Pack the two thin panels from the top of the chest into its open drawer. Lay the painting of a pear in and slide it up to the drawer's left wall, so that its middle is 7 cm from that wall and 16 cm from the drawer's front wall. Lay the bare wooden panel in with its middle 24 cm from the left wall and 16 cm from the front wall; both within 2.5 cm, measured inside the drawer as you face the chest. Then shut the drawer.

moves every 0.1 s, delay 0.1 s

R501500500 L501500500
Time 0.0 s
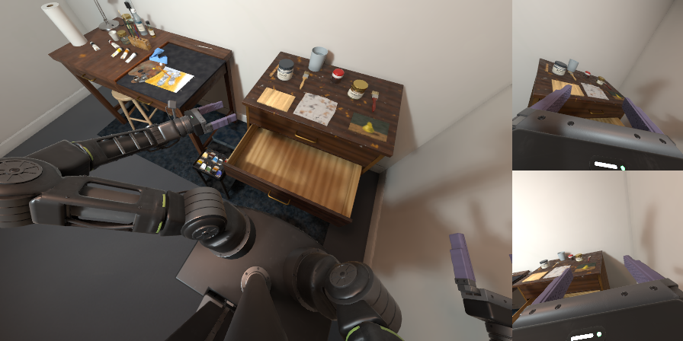C562 R632608256534507594594500466110e541554183 L473623376584507554554477419110e402570272

R501502500 L501502500
R501508500e500508500 L500508500e500508500
R500516501e499517500 L500515501e501515500
R500521501e500521500 L500521501e500521500
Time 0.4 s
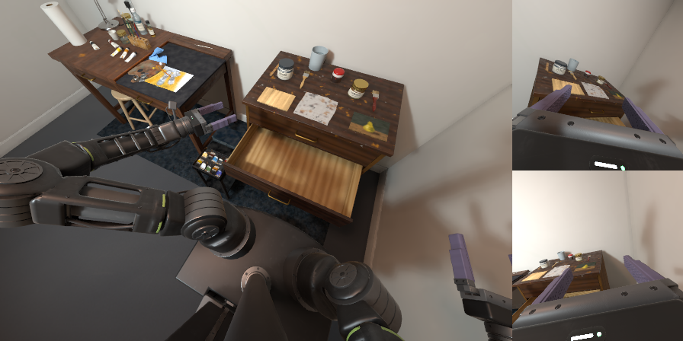C562 R632609256534507594594500466110e542552183 L473623376584507554554477419110e402569272

R501525500e504521499 L501525500e498524501
R501525500e504521499 L501525500e498524501
R501522500e500521500 L501521500e500521500
R501521500e499521500 L500520501e501520500
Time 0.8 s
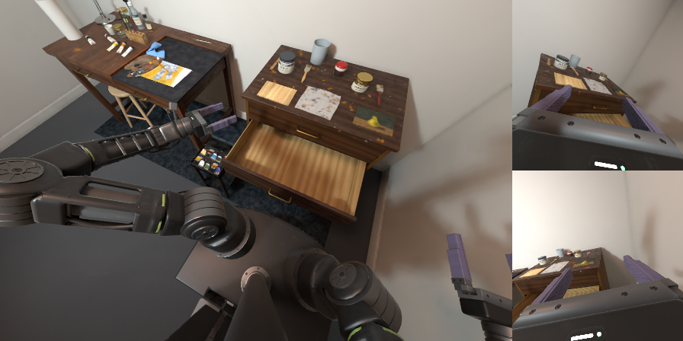C562 R632610256534507594594499466110e543553182 L473625376584507554554477419110e401570272

R501521500e499521500 L500520500e500520500
R500521500e500520500 L501521500e500521500
R500520500e499520501 L501520500e500520500
R501518500e498520501 L501518501e501519499
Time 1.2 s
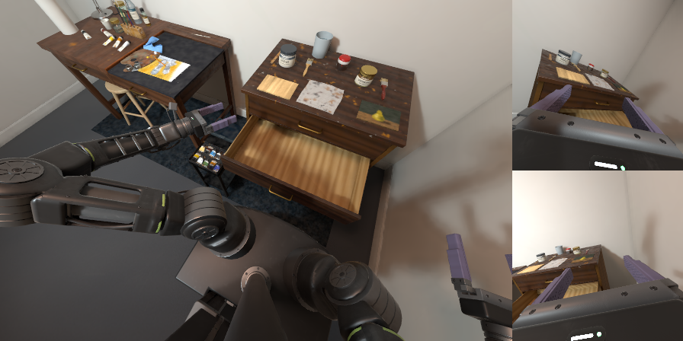C562 R632610256534507594594500466110e543553182 L473625376584507554554477419110e401570272

R501514500e495520502 L500514501e503516498
R501508501e496513502 L500507500e503509498
R500502501e499504500
hold
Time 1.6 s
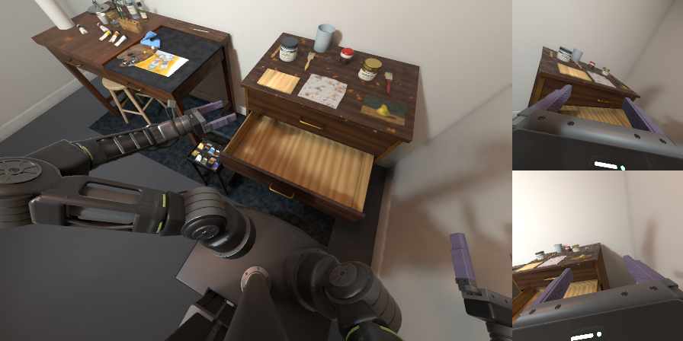C562 R632608256534507594594499466110e541553183 L473622376584507554554477419110e403570271

hold
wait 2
R501501500
R503502501497499500500
R505504501494497499500
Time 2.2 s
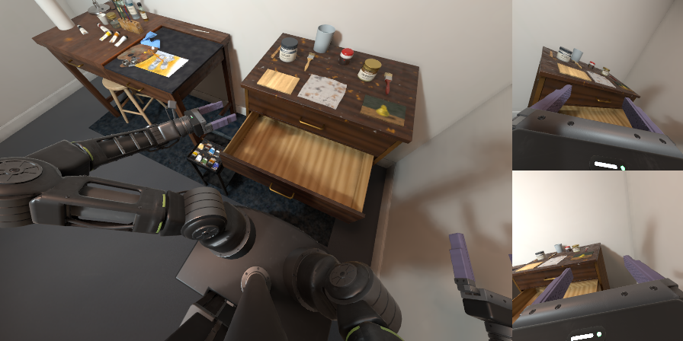C562 R632608256534507594594500466110e541554183 L473623376584507554554477419110e402570272

R507507502491495497500
R510509504488493496500
R513510506485491496500
R516511508482490495500
